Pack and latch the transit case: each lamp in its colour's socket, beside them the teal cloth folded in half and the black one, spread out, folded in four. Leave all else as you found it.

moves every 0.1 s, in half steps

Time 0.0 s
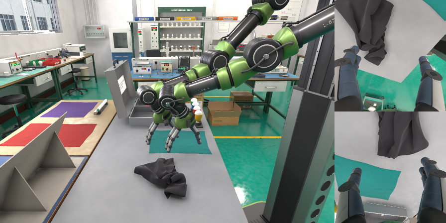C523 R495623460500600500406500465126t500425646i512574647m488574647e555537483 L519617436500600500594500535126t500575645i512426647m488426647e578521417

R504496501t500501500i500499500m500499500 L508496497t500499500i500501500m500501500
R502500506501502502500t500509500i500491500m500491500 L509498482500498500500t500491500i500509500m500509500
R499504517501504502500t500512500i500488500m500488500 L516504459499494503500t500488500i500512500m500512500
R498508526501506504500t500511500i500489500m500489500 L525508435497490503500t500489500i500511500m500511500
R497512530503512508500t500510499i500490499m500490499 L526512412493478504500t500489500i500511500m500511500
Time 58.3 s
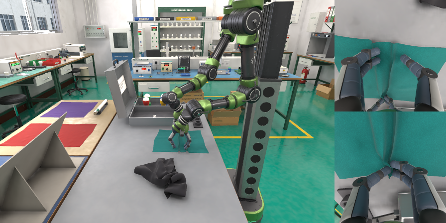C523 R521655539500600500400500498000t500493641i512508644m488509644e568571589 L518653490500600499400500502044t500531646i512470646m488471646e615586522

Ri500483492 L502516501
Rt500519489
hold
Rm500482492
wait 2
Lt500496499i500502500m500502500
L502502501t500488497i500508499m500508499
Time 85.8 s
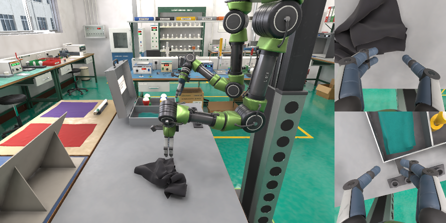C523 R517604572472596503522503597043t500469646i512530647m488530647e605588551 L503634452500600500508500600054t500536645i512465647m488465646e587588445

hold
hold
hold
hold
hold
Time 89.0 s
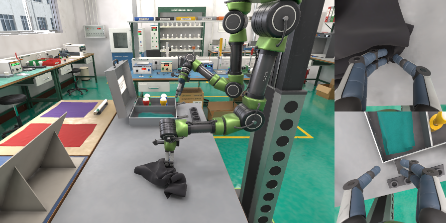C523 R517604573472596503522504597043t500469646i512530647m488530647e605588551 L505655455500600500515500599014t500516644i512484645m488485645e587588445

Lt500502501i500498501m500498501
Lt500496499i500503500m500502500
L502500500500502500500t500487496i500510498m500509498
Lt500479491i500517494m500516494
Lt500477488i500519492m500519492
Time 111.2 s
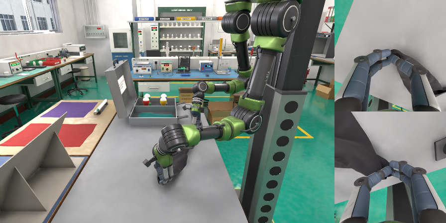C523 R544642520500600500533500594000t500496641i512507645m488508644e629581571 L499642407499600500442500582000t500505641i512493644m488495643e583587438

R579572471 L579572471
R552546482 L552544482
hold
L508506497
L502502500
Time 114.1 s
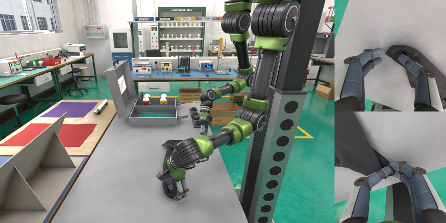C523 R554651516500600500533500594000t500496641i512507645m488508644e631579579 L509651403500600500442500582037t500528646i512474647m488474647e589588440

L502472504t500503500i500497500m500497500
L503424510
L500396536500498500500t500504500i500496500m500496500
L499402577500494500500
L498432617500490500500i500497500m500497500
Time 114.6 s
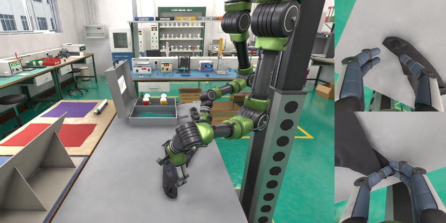C523 R554651516500600500533500594000t500496641i512507645m488508644e631579579 L509637410499600499441500580045t500531645i512470647m488470647e591589442

L497466645502488500500t500501500
L496486658502488500500t500502500
L497498661502486500500
L495502662502486500500t500502500i500498500m500499500
L495504662502486502500
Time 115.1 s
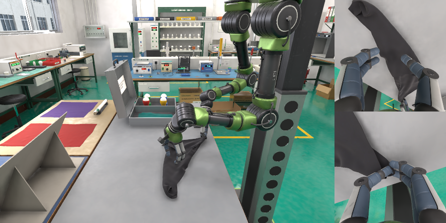C523 R554651516500600500533500594000t500496641i512507645m488508644e631579579 L507634441500600499433501575048t500533645i512468647m488468647e602589447

L495504662502488502500t500501500m500498500
R502500500 L495504664502488502500t500501500
L495504664502486502500t500502500i500499500m500498500
L495506664502486502500
L495506664502486502500i500498500m500498500
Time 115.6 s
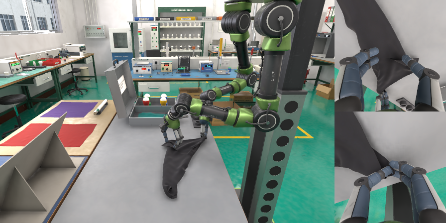C523 R554651516500600500533500594000t500496641i512507645m488508644e631579580 L506635474500600499427501568052t500535645i512467647m488466647e603589445

L495506664502488502500t500501500
L496502637502490502500
L498502589
hold
hold
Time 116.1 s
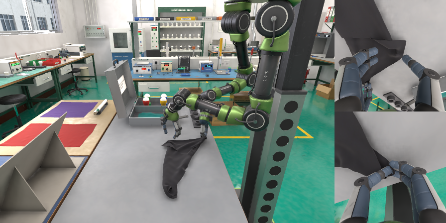C523 R554651516500600499533500594000t500496641i512507645m488508644e631579580 L505636495500600499423500564054t500536645i512465647m488465647e596589446

hold
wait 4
L500500498
hold
hold
hold
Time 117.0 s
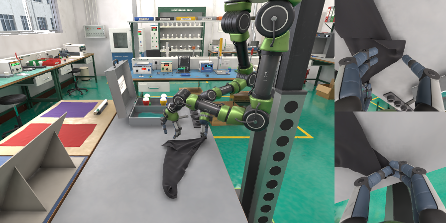C523 R554651516500600499533500594000t500496641i512507645m488508644e631579580 L505636495499600500423500564054t500536645i512465647m488465647e596589446

L498502504500524500500t500496500i500504500m500504500
L497504508500548500500i500503499m500503499
L493504513500568500500t500486497i500511498m500511498
L493504513500576500500t500497500i500503500m500503500
L492504515500578500500t500489498i500509499m500509499
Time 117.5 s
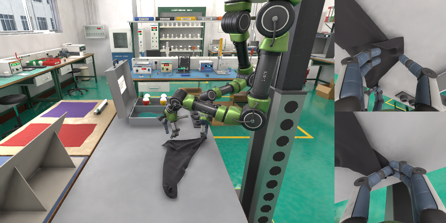C523 R554651516500600499533500594000t500496641i512507645m488508644e631579580 L504637496500600500446500584037t500527644i512472646m488472646e593589448

L494506515500580500500t500505501i500498501m500498501
L492506515500580500500t500504501
L494506515500580498500
L493506513500578498500
L493506513500578498500
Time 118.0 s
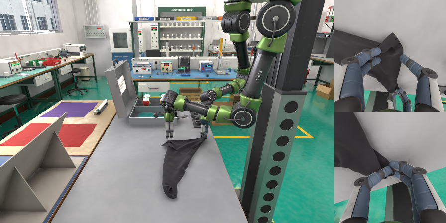C523 R554651516500600499533500594000t500496641i512507645m488508644e631579580 L503639499500600499499501600043t500530645i512471647m488471647e583588451

L495508511502578500500i500499500
L495508511502578500500
L495512511500578500500
L495520513500572500500
L495552511500552498500
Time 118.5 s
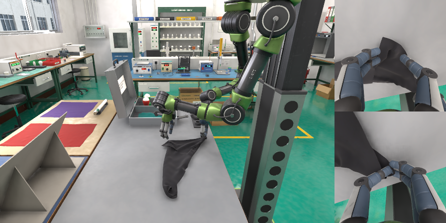C523 R554651516500600499533500594000t500496641i512507645m488508644e631579580 L501641502499600499551501586043t500531645i512470647m488471647e573585455

L497582508
L498586504
L500566502
L502538500500500502500
hold
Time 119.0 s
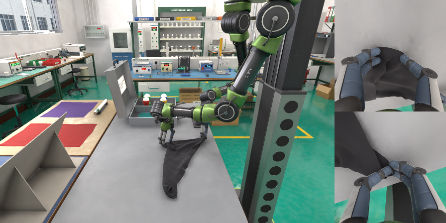C523 R554651516500600499533500594000t500496641i512507645m488508644e631579580 L500655503500600499561500579043t500531645i512470646m488471646e568584457

hold
hold
Lt500501500m500499500
hold
hold
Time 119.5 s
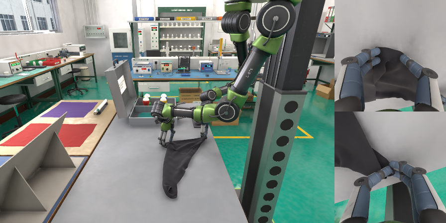C523 R554651516500600499533500594000t500496641i512507645m488508644e631579580 L500655503500600500561501579043t500531645i512470646m488470646e568584457

L502504500t500498500i500502500m500502500
Lt500489498i500508499m500508499
Lt500479493i500516496m500516496
L502504500500500500500t500471488i500523493m500523493
Lt500476490i500522493m500521493
L502498500500502500500t500484494i500516495m500516495
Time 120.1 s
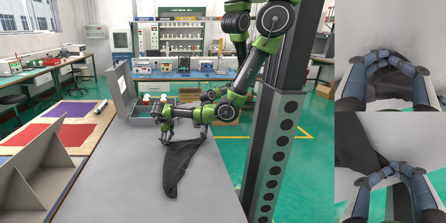C523 R554651516500600499533500594000t500496641i512507645m488508644e631579580 L500656503500600500561501579000t500504635i512491640m488491641e568584457

Lt500494500i500508499m500508499
Lt500498502i500505500m500506500
Lt500498502i500504500
Lt500497501i500505499m500507499
L502500500500502500500
Lt500494499i500508498m500509497
Lt500487493i500515494m500516493
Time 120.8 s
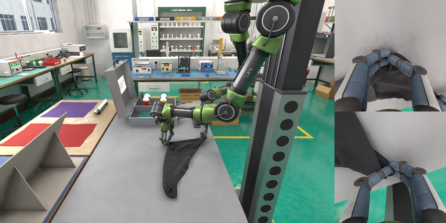C523 R554651516500600499533500594000t500496641i512507645m488508644e631579580 L500655503500600499562501578000t500504640i512492644m488491644e568584457

Lt500485492i500516493m500517492
L502500498m500518492
Li500515493
Lt500485492
Lt500484491
Li500515492m500518491
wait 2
R502464500500494502500 L502466500500496500500
R502430498500486502500 L502432500500492500500
R496402498500480500500 L496402496500486500500
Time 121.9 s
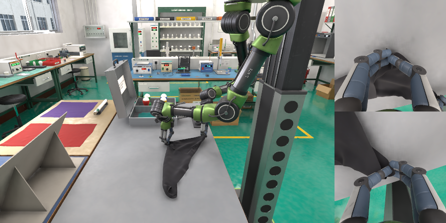C523 R554647516500600499531501595000t500496641i512507645m488508644e632578580 L500651503500600499561501579000t500503640i512494644m488492645e569584457

R484392498500476500500 L486392488500484500500
R452390506502470500500 L464386466500478500500
R419390514502464500500 L443384442500474500500
R391392519502460500500 L429384424500470500500
R375396519500458500500 L424388416500470500500
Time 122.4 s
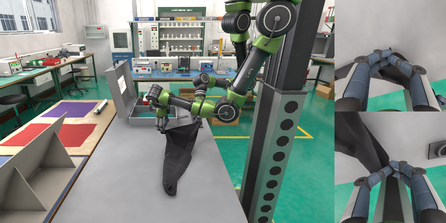C523 R544625518500600499510501599000t500496641i512507644m488508644e624583568 L493629496500600500548500588000t500503640i512494644m488492645e566583455

R367400518500458500500 L426392416502468504500
R365402516500460502500 L430394422503464508500
R365402516495468511500 L437396425505462509500
R365404514490478519500 L441396428505462511500
R366406510485486526500 L446398434505464511500
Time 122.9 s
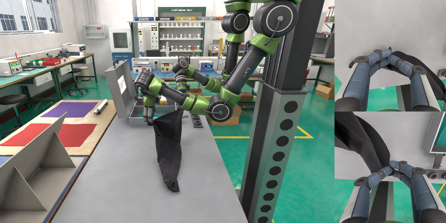C523 R516606521495600496485503599000t500496640i512507644m488508644e593589556 L478608480495600502525499597000t500503640i512494644m488492645e557580451

R366408506483490528500 L448398438505464509500
R363408502483490528500 L451400441505466507500
R363408498485490528500 L451400445507468505500
R364406492487488526500 L448402450507470505500
R368404487489488525500 L442398454504472504500
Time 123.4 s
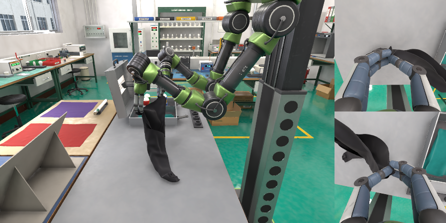C523 R488587521478596484477510597000t500496640i512507644m488508644e567584553 L467588468489599505502496600000t500503640i512494644m488492645e548575447

R371400483493486525500 L435396457504474502500
R375398479495486525500 L429394460502476500500
R376394476497486525500 L425394463502476498500
R376394474499484524500 L423394465500478498500
R378394472505484526500 L423392465500480496500
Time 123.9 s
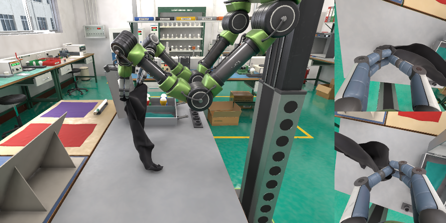C523 R461567516465591478466509593000t500496640i512507644m488508644e542572551 L452567460489599505485494599000t500503640i512494644m488492645e532563443

R378394472509482527500 L423392465497480494500
R380394470516482532500 L424392467497482492500
R380394470523480540500 L424392467497484490500
R382394470532474547500 L424392469495486489500
R381394468538468552500 L426392468494486487500
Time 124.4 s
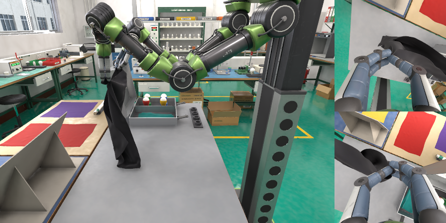C523 R436546510448583482453489588000t500496640i512507644m488508644e523553545 L436546453495600502473497596000t500503640i512494644m488492645e514541440

R381394468544462549500 L426392470495482491500
R388400469543460543500 L430398474497480494500
R421426477534470528500 L452424482
hold
hold
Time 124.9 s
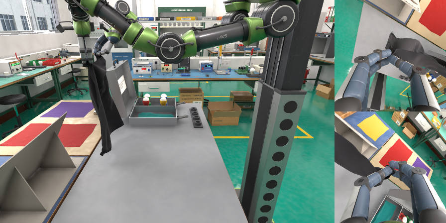C523 R415529505431572488442456569000t500496640i512507644m488508644e511533538 L423529448501600500463501593000t500503640i512494644m488492645e505516438

R500496502502498504500 L502494502
hold
hold
hold
hold
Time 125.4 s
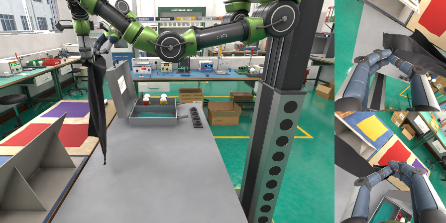C523 R415529505430571488442455568000t500496640i512507644m488508644e511533538 L423528448500600499463501593000t500503640i512494644m488492645e505516438

hold
L504496504
hold
hold
hold
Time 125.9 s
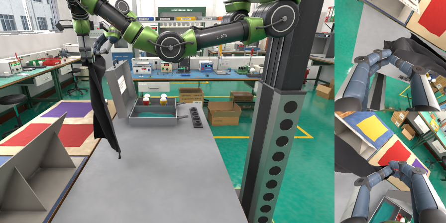C523 R415529505430571488442455568000t500496640i512507644m488508644e511533538 L423528448500600499463500593000t500503640i512494644m488492645e505516438

hold
L504498502
hold
hold
hold
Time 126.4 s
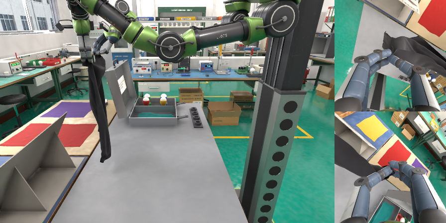C523 R415529505430571488442455568000t500496640i512507644m488508644e511533538 L423528448500600499463500593000t500503640i512494644m488492645e505516438

R510512513496504500500 L513514494
R519528522494510499500 L527530487
R540546530490514497500 L549548488500498502500
R562556527486516498500 L568556494502496504500
R583564524483518496500 L587564504505492509500
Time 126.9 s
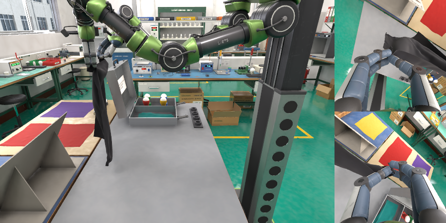C523 R419535508430571489446458573000t500496640i512507644m488508645e515542541 L429534446499600500462500592000t500503640i512494644m488492645e508527437

R597568521481518494500 L602568510506490513500
R607570520480518488500 L611570517508490515500
R609572519480516486500 L615574519508492513500
R613578521480516480500 L617580520507494509500
R615586523479516476500 L619588520505496505500
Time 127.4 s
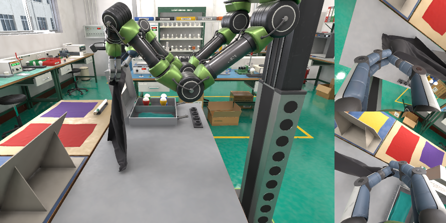C523 R440549512434574487453473584000t500496640i512507644m488508645e531562545 L450549449489599504457491590000t500503640i512494644m488492645e525555438

R617590522479516472500 L621592520
R619592522480514468500 L621594520
R619592522482512466500 L623594520500502496500
R619592522482512464500 L623594520497502494500
R617594522484512464500 L621596520497504492500
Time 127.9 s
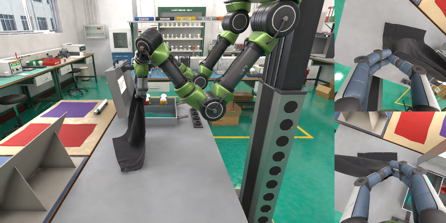C523 R463568516449584482459494591000t500496640i512507644m488508645e549577550 L474568453488599505457491590000t500503640i512494644m488492645e548576441

R615596521486510463500 L617596520495506491500
R611596521492506469500 L613598519494508487500
R607598520499502476500 L609598517492508485500
R603600518508498485500 L605600516494508485500
R601602518513494490500 L600602514494508487500
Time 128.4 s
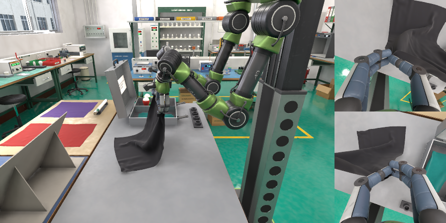C523 R486588520466592480463506593000t500496640i512507644m488508644e570585554 L496588457496600501460498592000t500503640i512494644m488492645e573586444

R599602517515490492500 L598602513
R597602517517488490500 L598602513
R594602515517486488500 L598602515
R594602515517486488500 L596604515
R595604517516484486500 L596604513
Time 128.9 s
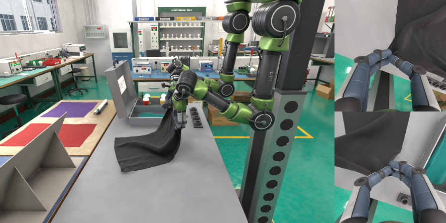C523 R505609524473596488456499590000t500496640i512507644m488508644e591589556 L516609459500600499462500593000t500503640i512494644m488492645e601589446

R595604517516482484500 L596604513
R595604517516482482500 L596604513
R595604517514480480500 L596604513
R595602517512480480500 L596604513
R593602517512480478500 L596602513
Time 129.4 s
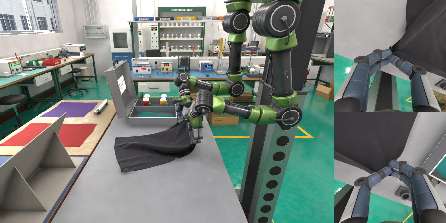C523 R524630528486599496444496583000t500496640i512507644m488508644e606588558 L534630462500600499462501593000t500503640i512494644m488492645e627584446

R589596518510482479500 L594596511
R581588519508484481500 L588588508
R573576520504488483500 L579578503
R563564519 L566566500
R544542515501496494500 L546544499
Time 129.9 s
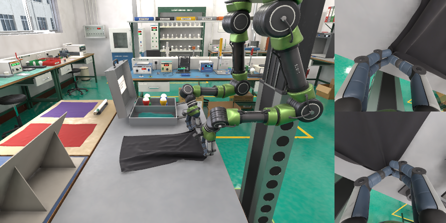C523 R540648531498600500436499576000t500496640i512507644m488508644e615587560 L551648463500600499462501593000t500503640i512494644m488492645e643577444

hold
R508508503
hold
hold
hold
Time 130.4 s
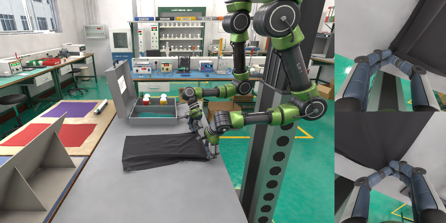C523 R543651532500600500435500576000t500496640i512507644m488508644e617586560 L554651463500600500462500593000t500503640i512494644m488492645e645575444

hold
hold
L500500500
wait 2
Rt500514492i500486493m500486493 Lt500487493i500512494m500515493
Rt500501499i500498498m500497498 L500500500t500500499i500501499m500504498
Rt500486504i500511501m500510501 Lt500515504i500488502m500491501
Rt500480505i500516502m500515502 Lt500521506i500483503m500486502
Rt500478505i500517502m500517502 Lt500522506i500482503m500484502
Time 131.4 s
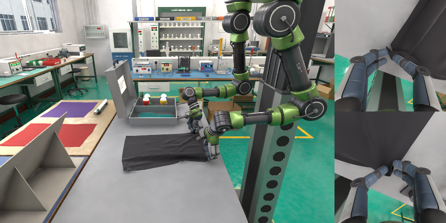C523 R543651532500600500435500576018t500483644i512517646m488517646e617586560 L554651463500600499462500593017t500518644i512483646m488483646e645575444

Rt500488502i500510501m500510501 Lt500512502i500490501m500490501
Rt500496501i500504501m500503501 Lt500504500i500497500m500496500
Lt500499500
Rt500501500i500499500 Lt500499500
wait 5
R500500500
hold
hold
R500496500 L500496500
R500482500e498484500 L500484500e500484500
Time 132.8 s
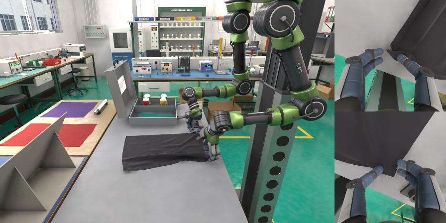C523 R543651532500600500435500576030t500476646i512523646m488523647e617586560 L554651463500600500462500593030t500524645i512477646m488477646e645575444

R500464500e498466500 L500464500e500466500
R500446500e498450500 L500446500e500450500
R500434500e500444500 L500434500e502442500
R500434500e500444500 L502434500e502442500
R500438500e500444500 L502438500e502444500
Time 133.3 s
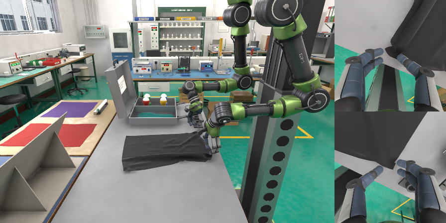C523 R543640532499600500435500576030t500476646i512523646m488523647e617578560 L554639463500600499462500593030t500524645i512477646m488477646e645567444

R502444500e500446500 L500444500e500444500
R502450500e498446500 L500450500e498446500
R502464500e498450500 L500462500e496450500
R500480500
L500492500
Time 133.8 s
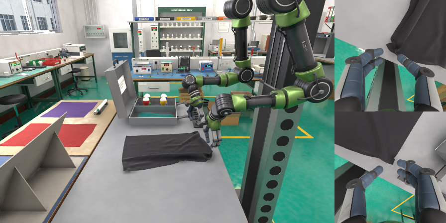C523 R543632532500600500435500576030t500476646i512523646m488523647e616567560 L554631463500600499462500593030t500524645i512477646m488477646e645556444

hold
hold
R469502494499482506500t500497500i500503500m500503500 L469504496500526500500t500502500i500498500m500498500
R438508487500466514500t500496500i500504500m500504500 L439508491500552500500t500505500i500495500m500496500
R411512480501450522500t500494500i500507500m500507500 L410514488500574500500m500495500
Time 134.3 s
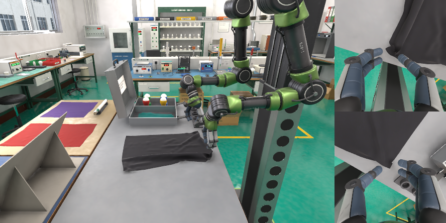C523 R538632531495600499427497569036t500473646i512526647m488525647e613568559 L549632463499600499478501597036t500527645i512474646m488475646e640559446

R401514478501444526500t500497500i500503500m500504500 L398514488500582498500i500496500
R399512478503440528500t500493500i500507500m500507500 L396516488500584498500t500504500i500496500m500495500
R399512478503438528500t500497500i500503500m500503500 L398514488500584498500t500504500i500496500m500496500
R401510478507434525500t500492500i500508500m500508500 L402514487500584500500t500505500i500495500m500495500
R403512477509430523500t500497500i500503500m500503500 L402512487500584500500
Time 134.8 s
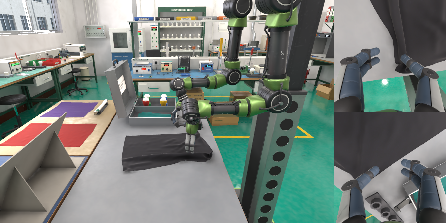C523 R517635527478597496407480532051t500465646i512533647m488533647e597569557 L528636460499600499535501593048t500533645i512468647m488468646e611568446

R403512477510426519500t500491500i500509500m500509500 L402512489499580506500t500505500i500495500m500495500
R407512479512428515500 L402512489495576513500
R432506486509448511500 L404514489494574521500t500505500i500495500m500495500
R463502492507470505500 L404514489493574525500i500496500
L406514489491578523500t500505500i500494500m500495500
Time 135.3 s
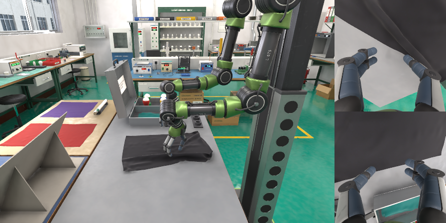C523 R502637523472596492404472494065t500458646i512540647m488541647e583568552 L508639457488599499578510562059t500539645i512463646m488463646e588569446

L410512490488578522500i500496500m500496500
L435508494490558515500
hold
hold
L500500500498504500500
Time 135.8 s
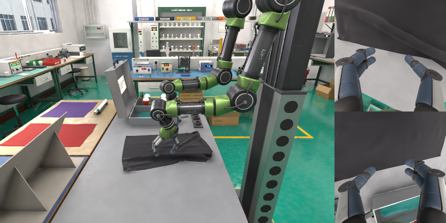C523 R501637523472596492404472493066t500458646i512541647m488541647e582568552 L497641456480598499592519535065t500542645i512460646m488460646e578567447

hold
hold
hold
L498510504500512498500
L495524509499524492500
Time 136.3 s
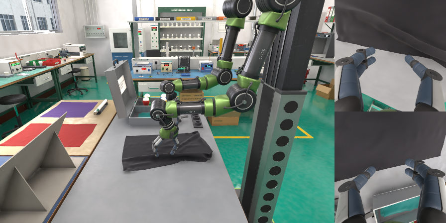C523 R502637523472596492404472493066t500458646i512541647m488541647e582568552 L497642457481598499593519532065t500542645i512460646m488460646e577567447

L493548509498528480500
L491564507498524466500
L495568505498516464500
L496556502
L502538502
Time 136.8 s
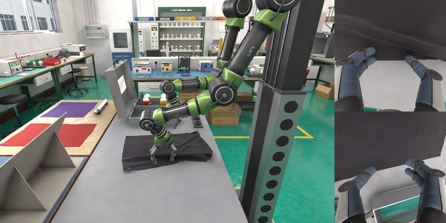C523 R501637523472596492404472493066t500458646i512541647m488541647e582568552 L496654458499600500598501519065t500542645i512459646m488459646e558561449

L504518500500502496500
hold
R504498500
Lt500501500
L504504500
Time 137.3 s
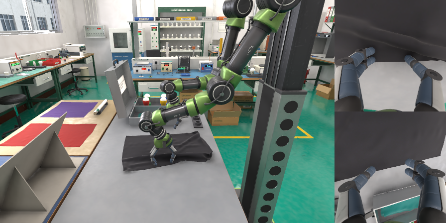C523 R502637523472596492404472493066t500458646i512541647m488541647e582568552 L496655458500600500598500518065t500541645i512459646m488459646e556560449

hold
L505504495500502500500m500500501
L505502487500504500500
L503502477500508500500
L502502470500510500500t500501501
